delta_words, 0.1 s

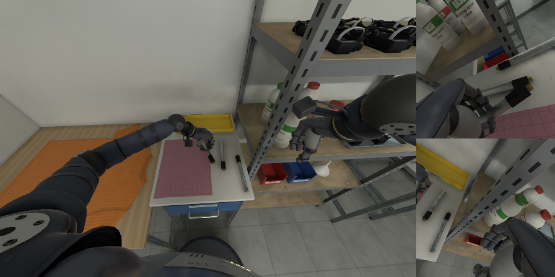R 246 311 224, -3 99 -14, 20 14 97, 31, tips 15 24 124, 21 70 125, 4 70 125, -12 71 122, -28 72 109. L -10 562 429, 6 100 -2, -94 5 -34, 14, tips 16 -33 124, 21 -62 126, 4 -62 125, -13 -61 121, -28 -57 109. Base. Camera 633, 0 75 66, 100 0 0

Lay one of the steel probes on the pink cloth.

R right 0 close 1t500500500i500500500r500500500l500500500 L left 14 down 2 near 7 ccw 9 close 14t501483494i499510497m500505498r500502499l500499500 B500500500
